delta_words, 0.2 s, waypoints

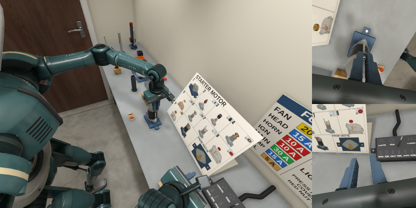R 141 476 135, 63 64 45, 58 1 -81, 24. L 15 526 485, 0 100 0, -85 0 -52, 7. Base. Camera 673, 2 71 70, 100 -3 0

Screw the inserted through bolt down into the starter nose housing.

R right 0 tipaway 0 L right 0 tipaway 1 cw 50 close 7 B500500500
